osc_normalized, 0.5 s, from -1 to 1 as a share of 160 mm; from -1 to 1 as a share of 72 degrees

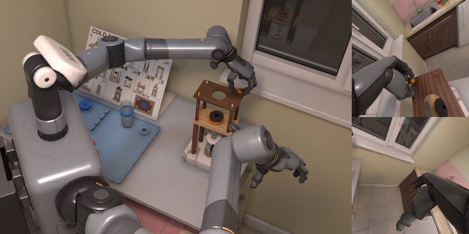R 542 -223 1338, 0 0 -100, 100 0 0, 96, tips 17 -13 122, 29 106 123, 6 107 125, -18 107 121. L 732 257 1161, -1 1 -100, -83 56 2, 28, tips 17 -24 124, 26 -69 125, 6 -69 124, -13 -40 66. Base. Camera -14 -780 2315, 30 62 -72, 91 -40 3

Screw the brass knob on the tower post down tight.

[0.000, 0.000, 0.000, 0.000, 0.000, 0.000, -1.00, 0.000, 0.000, 0.000, 0.000, 0.000, 0.000, 0.000, 0.000, 0.000, 0.000, 0.000, 0.000, 0.004, -0.010, 0.000, 0.004, -0.009, 0.702, 0.40, 0.000, 0.000, 0.000, 0.000, 0.000, 0.000, 0.000, 0.000, 0.000, 0.000, 0.000, 0.000, 0.000, 0.000, 0.000]
